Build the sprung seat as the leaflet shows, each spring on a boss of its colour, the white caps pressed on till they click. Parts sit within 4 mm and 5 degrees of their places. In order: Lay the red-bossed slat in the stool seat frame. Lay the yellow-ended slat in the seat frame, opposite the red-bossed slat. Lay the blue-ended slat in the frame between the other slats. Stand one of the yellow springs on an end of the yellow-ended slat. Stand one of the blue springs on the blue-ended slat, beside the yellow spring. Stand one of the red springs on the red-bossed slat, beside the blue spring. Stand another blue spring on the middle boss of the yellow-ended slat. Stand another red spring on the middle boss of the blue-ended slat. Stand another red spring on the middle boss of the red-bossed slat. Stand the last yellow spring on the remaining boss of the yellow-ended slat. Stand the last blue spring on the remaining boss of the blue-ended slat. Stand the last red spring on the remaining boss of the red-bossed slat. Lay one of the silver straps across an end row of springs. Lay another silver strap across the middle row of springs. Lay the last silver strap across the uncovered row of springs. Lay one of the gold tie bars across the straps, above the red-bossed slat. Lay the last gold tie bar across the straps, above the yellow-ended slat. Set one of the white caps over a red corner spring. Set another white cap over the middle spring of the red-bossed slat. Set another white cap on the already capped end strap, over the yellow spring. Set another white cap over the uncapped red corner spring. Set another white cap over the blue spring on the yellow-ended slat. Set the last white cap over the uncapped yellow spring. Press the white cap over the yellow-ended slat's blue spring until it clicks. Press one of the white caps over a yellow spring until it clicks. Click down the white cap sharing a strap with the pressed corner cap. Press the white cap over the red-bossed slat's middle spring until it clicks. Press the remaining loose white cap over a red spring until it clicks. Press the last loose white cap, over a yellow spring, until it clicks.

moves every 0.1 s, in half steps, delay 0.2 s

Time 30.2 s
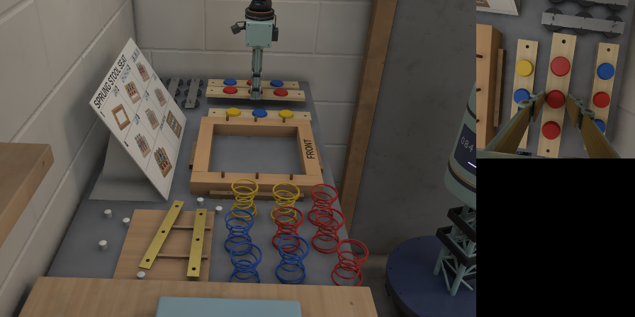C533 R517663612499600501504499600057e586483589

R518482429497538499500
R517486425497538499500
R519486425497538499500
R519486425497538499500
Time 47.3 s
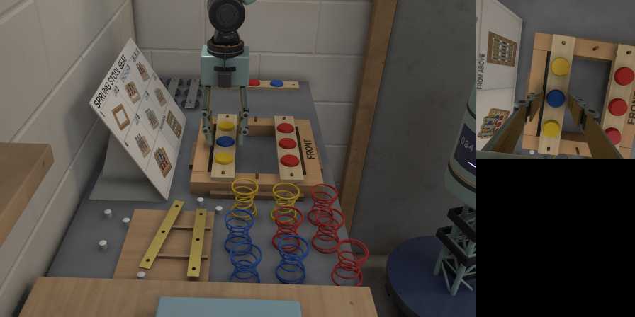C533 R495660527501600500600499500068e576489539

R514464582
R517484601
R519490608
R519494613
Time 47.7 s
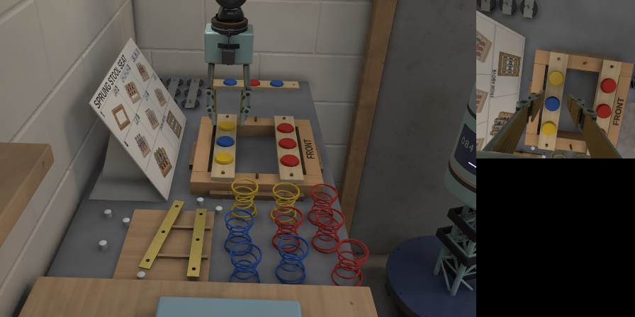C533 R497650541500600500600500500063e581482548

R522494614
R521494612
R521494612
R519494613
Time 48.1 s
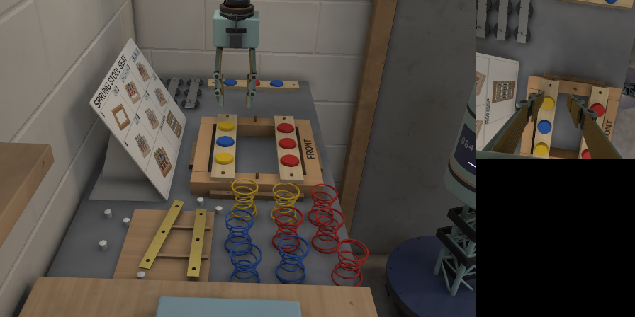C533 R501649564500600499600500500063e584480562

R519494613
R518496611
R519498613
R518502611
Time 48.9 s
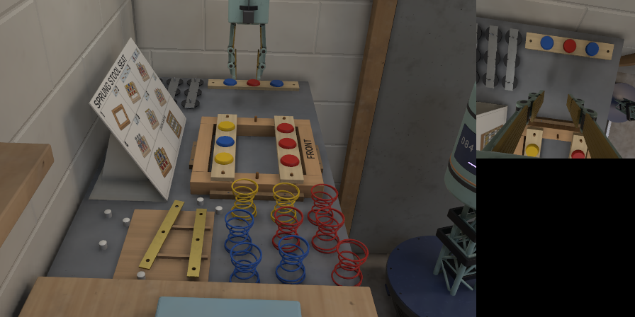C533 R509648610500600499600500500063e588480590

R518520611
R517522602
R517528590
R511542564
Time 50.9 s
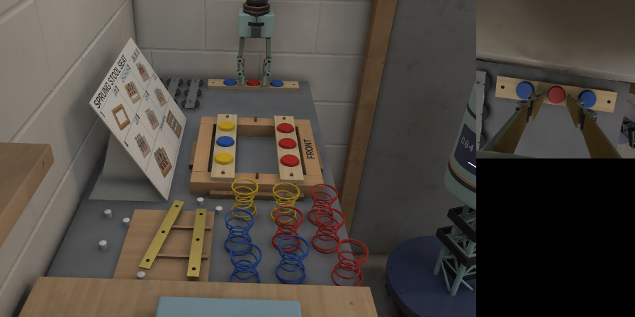C533 R515672645500600500600500501063e582496612

R502502499500500500479
hold
hold
R500502500
hold
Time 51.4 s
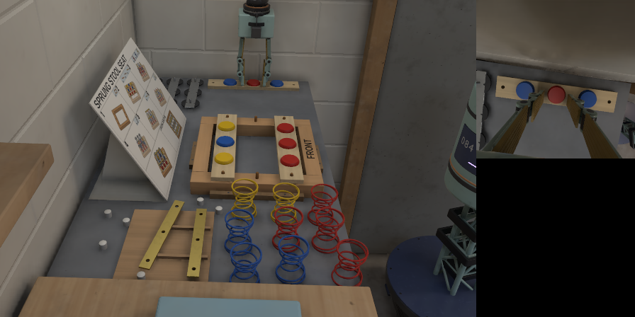C533 R515672645500600500600500501058e582496612

hold
hold
R500502500500500500491
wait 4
R500488500
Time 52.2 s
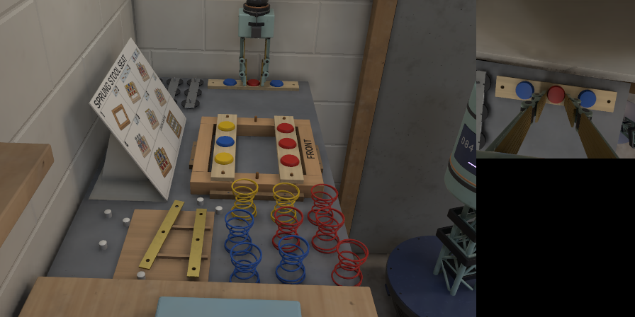C533 R515672645500600500600500501049e582496612

R499470498
R500444487
R498430473500496500500
R502438448500484500500
R503456428500472500500
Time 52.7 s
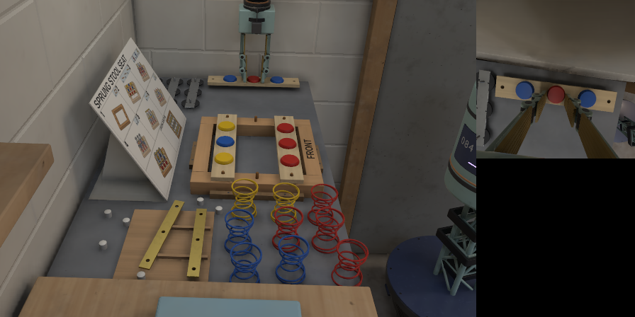C533 R515664644500600500600500501049e586490609

R504474409499464498500
R503480401499462498500
R502488399499462498500
R502486399497462499500
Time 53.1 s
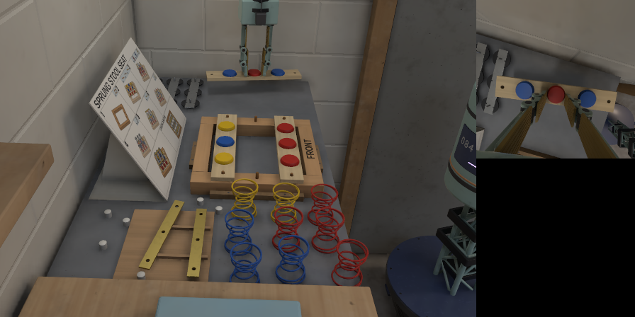C533 R515655625499600501597500525049e589482597

R502486399497460499500
R504486398497460499500
R504486398497460499500
R504486398497462499500
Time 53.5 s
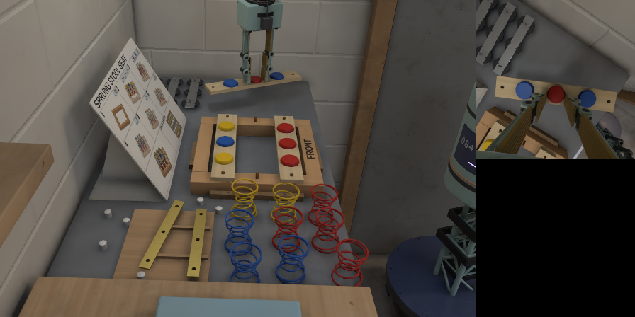C533 R516653607499600501587500549049e590477584

R502486399497462497500
R502486399497460497500
R502486399497460499500
R502486399498462501500
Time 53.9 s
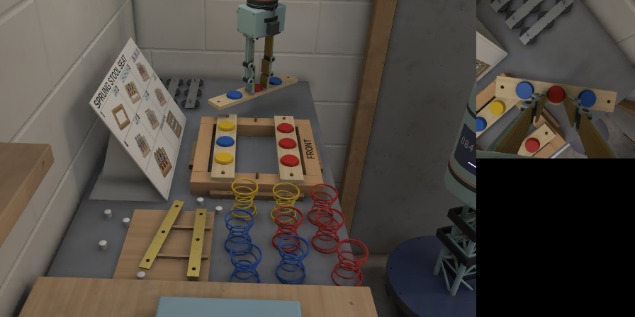C533 R517650586500600501570499571049e591474571

R502486399497462499500
R502486399497460499500
R502486399496460500500
R504486398496460500500
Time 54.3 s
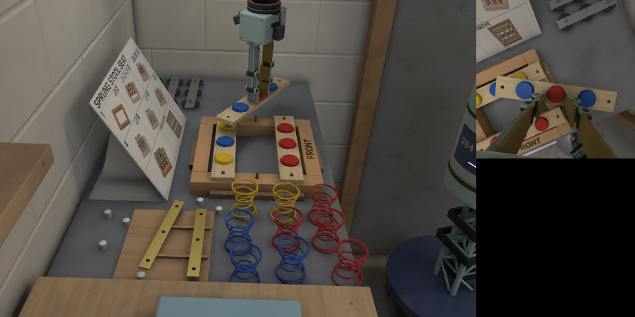C533 R517648564500600502547498588049e592471558

R504486398497462499500
R503488401497462499500
R502490409497466499500
R502498420496470500500
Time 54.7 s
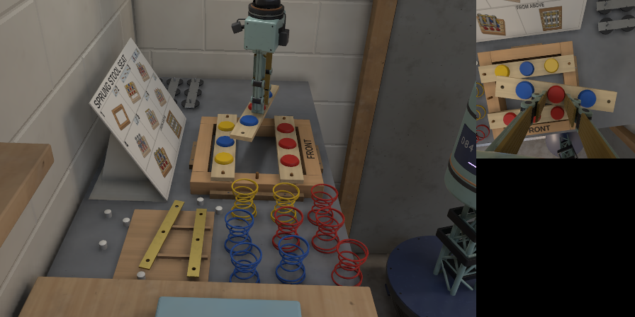C533 R518645543500600501520499598049e594470546

R501524440496480500500
R500544461498490501500
R499550481498496501500
R500536496
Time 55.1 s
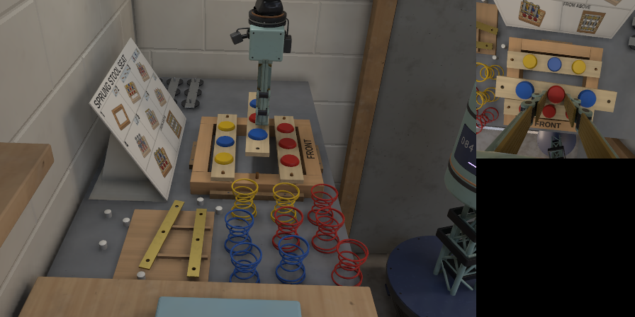C533 R519647528500600501501499600049e592473538

R501522502
R501516502
R500508500
R500504500
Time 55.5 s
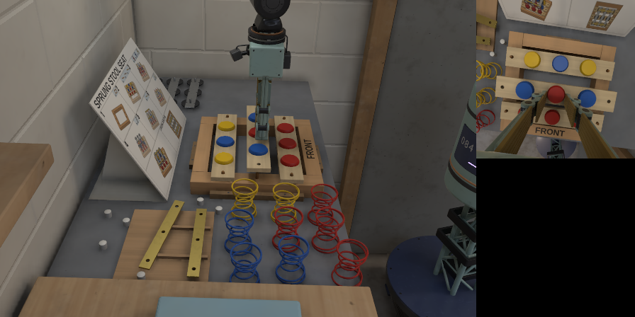C533 R519655527500600500499500600049e588476538

R500502500
hold
hold
hold
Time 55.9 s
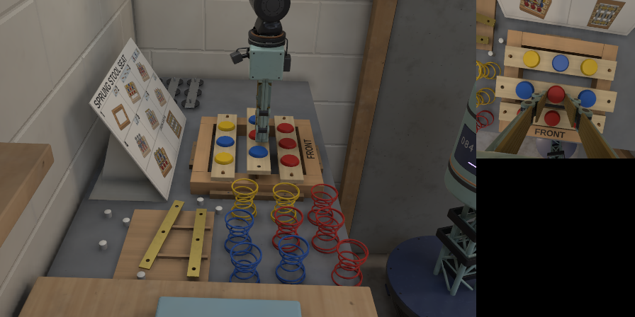C533 R519656527500600500500500600049e588476537

hold
R498500501
R498502501
R498506501
R500510500
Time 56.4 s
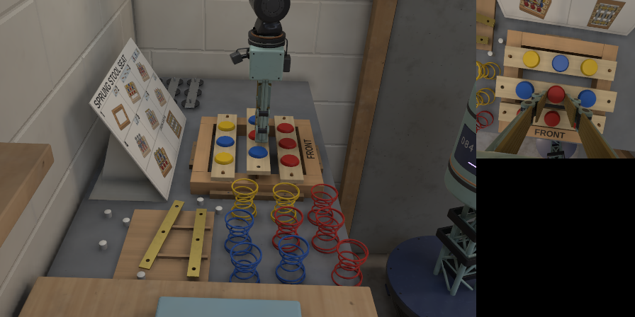C533 R518656527500600500500500600049e588477537

R500512500
R500512500
R500510500
R500510500
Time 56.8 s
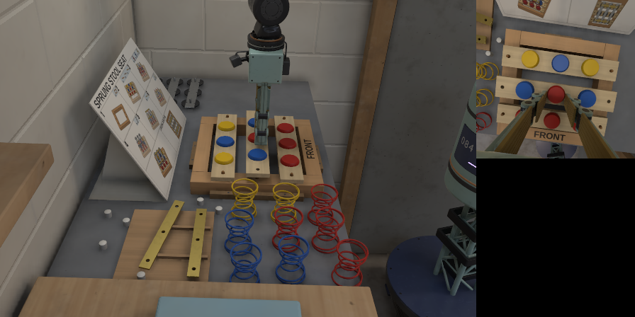C533 R518659527500600500500500600049e586478537

R500510500
R500510500
R500506500
R500504500
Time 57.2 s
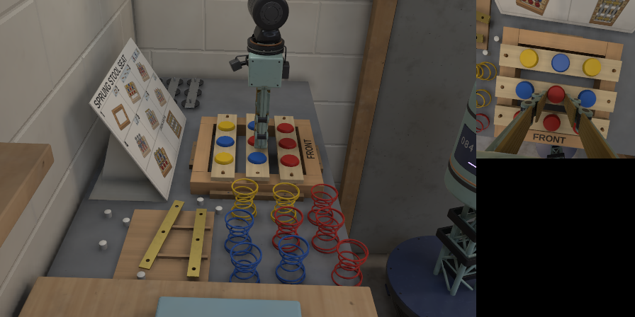C533 R518661527500600500500500600049e585480537

hold
hold
R500500500500500500513
hold
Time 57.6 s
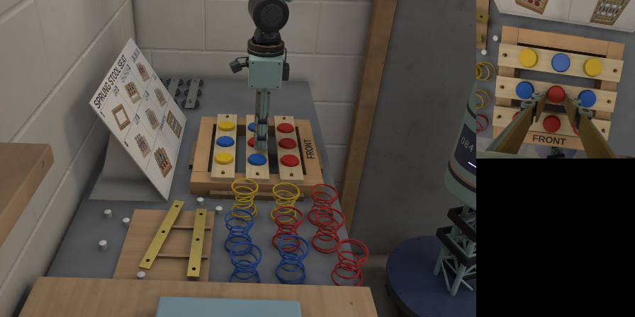C533 R518662527500600500500500600049e585480537

hold
hold
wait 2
R500486500
R499468498
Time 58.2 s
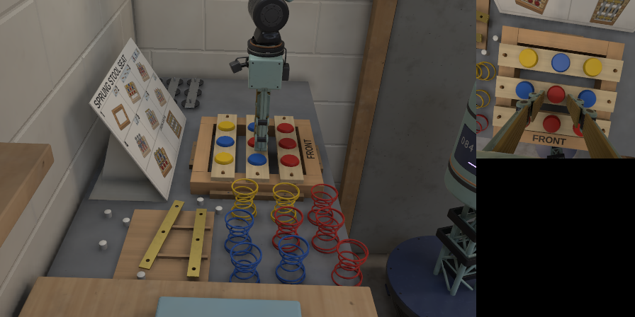C533 R518662527500600500500500600062e585480537

R498446488
R496438472500500500513
R490444444
R487456420
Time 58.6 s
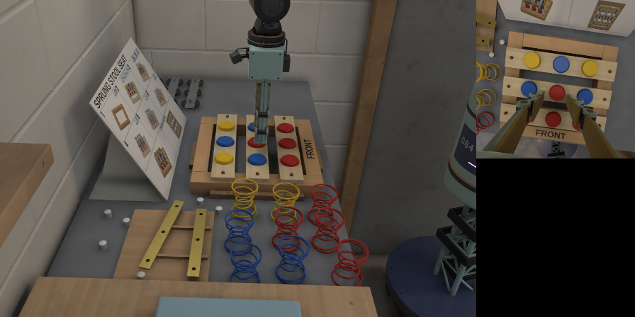C533 R517650523499600500500500600063e590475536

R482470400
R481478392
R480484390
R480484390
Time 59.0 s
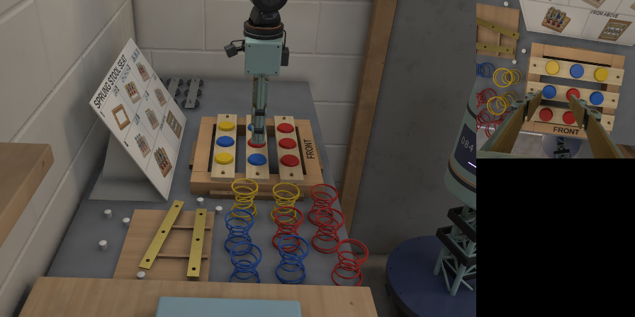C533 R514644505500600501500499600075e593474526

R480482390
R479482393
R480490401
R485498414
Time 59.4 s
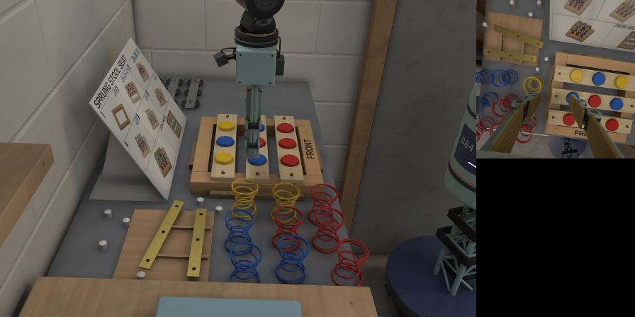C533 R510641483500600502500498600075e593478513

R489522438
R491544460
R496548482
R498532494
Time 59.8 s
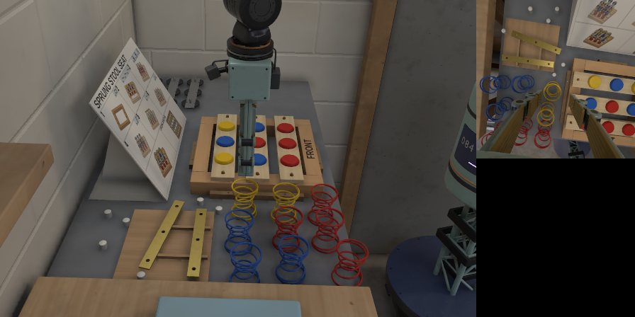C533 R508645469501600502500498600075e590484505

R501516502496500501500
R501510502
R500504500
hold
